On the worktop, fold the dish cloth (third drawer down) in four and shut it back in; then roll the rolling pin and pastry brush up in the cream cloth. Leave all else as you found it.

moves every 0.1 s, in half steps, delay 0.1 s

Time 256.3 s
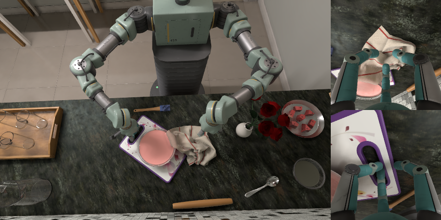C569 R444742313501600500483500599020t500484642i519517646m492491641e400670368 L538712308500600500595500468034t500525647i521487646m478488646e591659354

L497498501
L495498502
hold
hold
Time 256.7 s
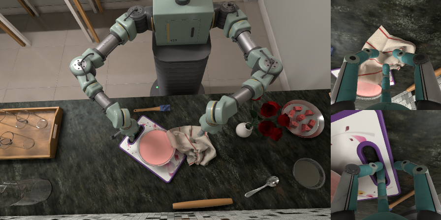C569 R444742313501600500483500599020t500484642i519517646m492491641e400670368 L538712308500600500595500468034t500525647i521487646m478488646e591659354

hold
hold
hold
hold
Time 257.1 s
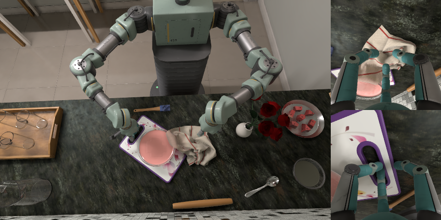C569 R444742313501600500483500599020t500484642i519517646m492491641e400670368 L538712308500600500595500468034t500525647i521487646m478488646e591659354

L495500496498498499500t500495500i496503500m504502500
L492502488496496500500
L485510477493494502500t500495500i496503500m504502500
L478516463490492504500t500495500i496503500m504502500
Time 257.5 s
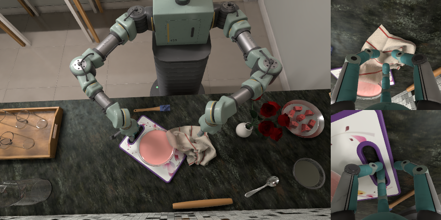C569 R444742313501600500483500599020t500484642i519517646m492491641e400670368 L537713307500600499595500469026t500520647i518489647m481489647e590659353

L471526450487490506500t500495500i496502500m504502500
L465530437483486506500t500495500i496502500m504502500
L461534431483486506500t500495500i495502500m504502500
L462536429481484505500t500495500i496502500m504502500
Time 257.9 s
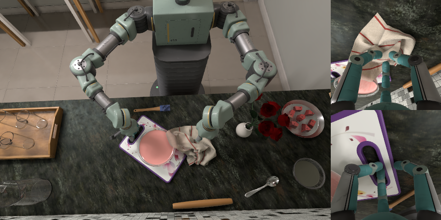C569 R444742313501600500484500599020t500484642i519517646m492491641e400670368 L534716300498600494596500473017t500515647i515492647m485491647e586662352

L462536429481486505500t500495500i496503500m504502500
L461540431483486506500t500494500i495503500m505503500
L464542434485488505500t500495500m505503500
L468548440488490504500t500495500i495503500m505503500
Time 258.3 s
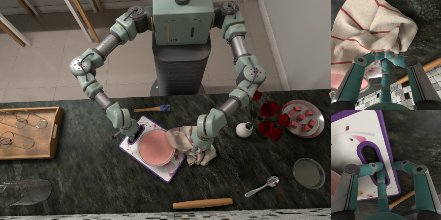C569 R444742313501600500483500599020t500484642i519517646m492491641e400670368 L528722288496599484598501481006t500509647i510494647m489494647e577668350

L474550447i495503500m505503500
L477556454t500497499i497502499m502501499
L484554466t500494497i494504496m506504496
L488554476497500501500i494504496m506503496
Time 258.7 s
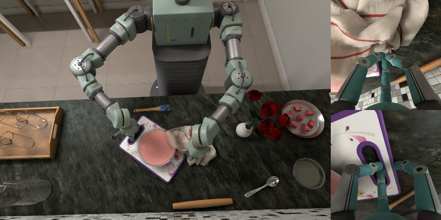C569 R444742313501600500483500599020t500484642i519517646m492491641e400670368 L523730279495598479599502485000t500507648i507496648m492495648e566673349

L493546486i494504496m506504497
R492506503 L496538494t500494497m506504497
L498528499t500485492i483510489m517510489
L501516503t500477485i473516478m527516478
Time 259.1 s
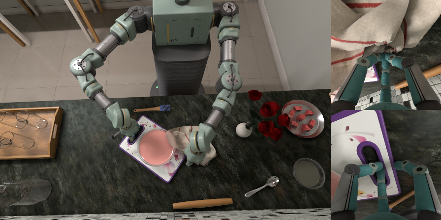C569 R444742313501600500483500599020t500484642i519517646m492491641e400670368 L521738275494597478599502485000t500506647i507496647m493495647e559678350

L500508504t500473481i469519472m531519472
hold
Lm530518473
hold
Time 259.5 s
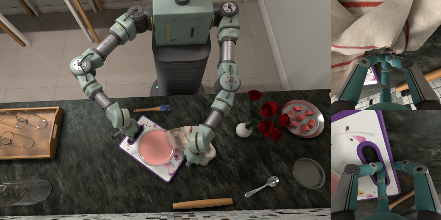C569 R444742313501600500483500599020t500484642i519517646m492491641e400670368 L521741275494597478599502485000t500504647i505496647m495496646e558679350

hold
hold
L502498505
L503498508
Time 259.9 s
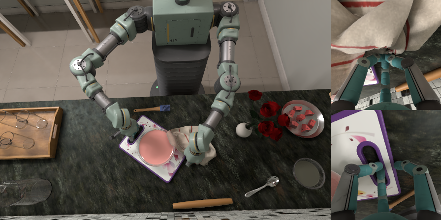C569 R444742313501600500483500599020t500484642i519517646m492491641e400670368 L521741275494597478599502485000t500504647i505496647m495496646e558679350

hold
hold
hold
hold
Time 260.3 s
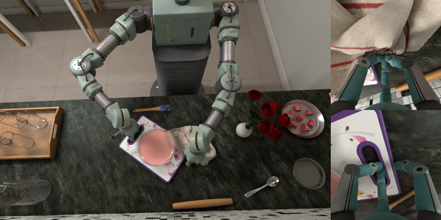C569 R444742313501600500483500599020t500484642i519517646m492491641e400670368 L522741275494597478599502485000t500504647i505496647m495496646e559679350

hold
L500500504
L500504504
L499510502
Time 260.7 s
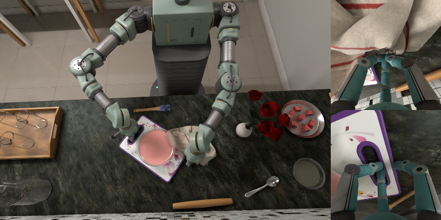C569 R444742313501600500483500599020t500484642i519517646m492491641e400670368 L522741275494597478599502485000t500504647i505496647m495496646e559679350

L499514502
L500516500
L501516503
L501516503
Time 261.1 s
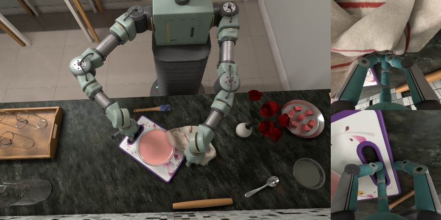C569 R443742313501600500484500599020t500484642i519517646m492491641e400670368 L521742274494597478599502485000t500504646i505496647m495496646e558680350

hold
hold
hold
Rt500511495m523500487
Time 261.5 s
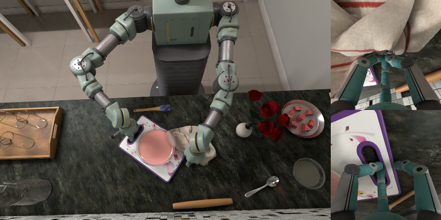C569 R443742313501600500484500599020t500484642i519517646m492491641e400670368 L521742274494597478599502485000t500504646i505495646m495496646e556680350

Rt500513493i474479482m526499484
R495506502t500514493m526498483
R492506503i474479481
R490506504
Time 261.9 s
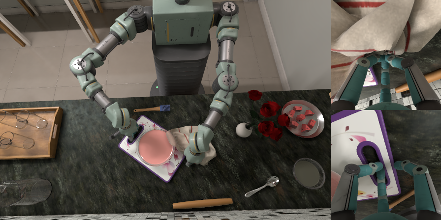C569 R443742313501600500484500599019t500484642i519517646m492491641e400670368 L521742274494597478599502485000t500504646i505495646m495496646e556680350

R485506505
R483506506
R480506507
R478506506i475479482
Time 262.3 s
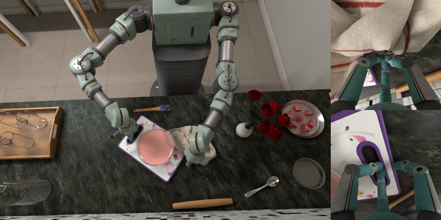C569 R442742314501600500483501599019t500484642i518517646m492491641e399670369 L521742274494597478599502485000t500504646i505495646m495495646e556680350

R477506508
R476506507
R475506509
R473508509
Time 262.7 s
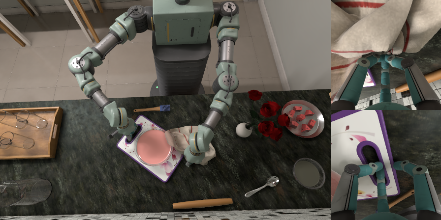C569 R441742314501600500483501599019t500484642i518517645m492491641e398670370 L521742274494597478599503485000t500504646i505495646m494495647e556680350

R475508509t500516492i474478482m528498482
R473508509
R473508509
R470508510 Lt500475483
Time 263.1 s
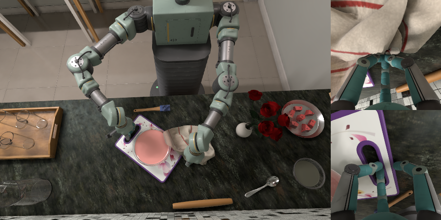C569 R439742315502600499482501598020t500483643i517516645m491490641e396670371 L521742274494597478599503485000t500503646i504495646m494495647e556680350

R470508510
R470508510
R470508510
R472508510
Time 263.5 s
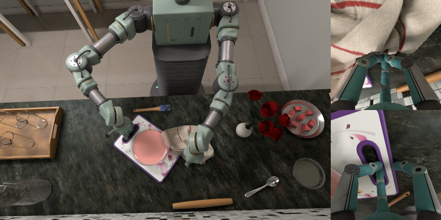C569 R436742315502600499482501598020t500483643i516516645m491489641e395670372 L520742275493597478599503484000t500503646i504494646m494495647e556680350

R475508509 L510516502
R477508508
hold
hold
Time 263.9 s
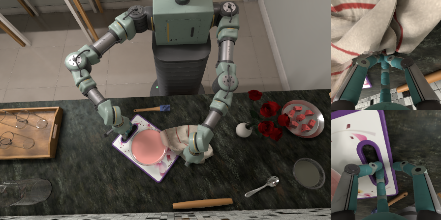C569 R435742316502600499482501598020t500483643i516516645m491489642e394670373 L520742275493597478599503484000t500503646i504494646m494495647e556680350

hold
hold
hold
hold
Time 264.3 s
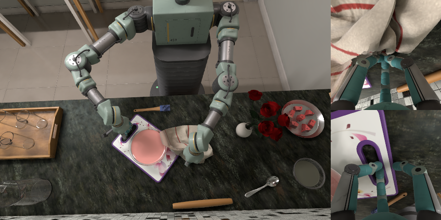C569 R434742316502600499482501598020t500483643i516516645m491489642e394670374 L520742275493597478599503484000t500503646i504494646m494495647e556680350

hold
L511518500
L511520500
L511522500
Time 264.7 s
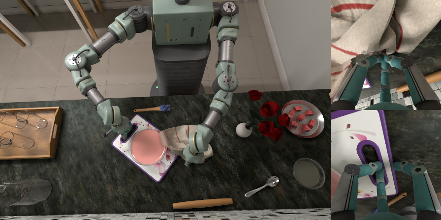C569 R434742316502600499482501598020t500483643i516516645m491489642e394670374 L520742275493597478599503484000t500503646i504494646m494495647e556680350

L512524498
hold
L512526498
hold
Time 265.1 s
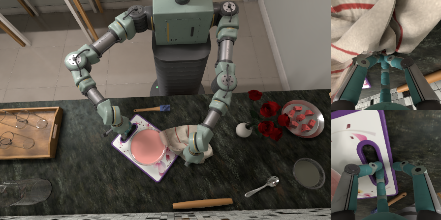C569 R434742316502600499482501598020t500483643i516516645m491489642e394670374 L520742275493597478599503484000t500503646i504494646m494495647e555680351

hold
hold
hold
R486508503
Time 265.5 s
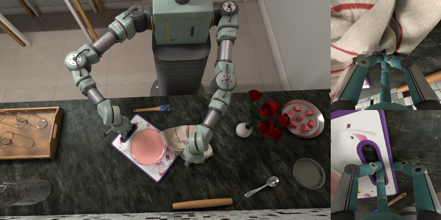C569 R434742316501600499482501598020t500483643i516516645m491489642e394670373 L520742275493597478599503484000t500503646i504494646m494495647e554680351

R485510505
R483510506
R481510505
R478510506
